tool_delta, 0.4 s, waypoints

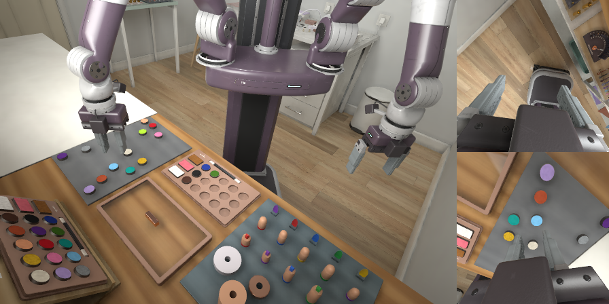R -271 449 515, 1 100 1, -100 1 -2, 35. L 415 440 481, 0 100 0, -100 0 -2, 94. Base. Camera 1265, 5 65 76, 100 -8 0

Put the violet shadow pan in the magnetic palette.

R483656515499500500500 L500501500 B500500500
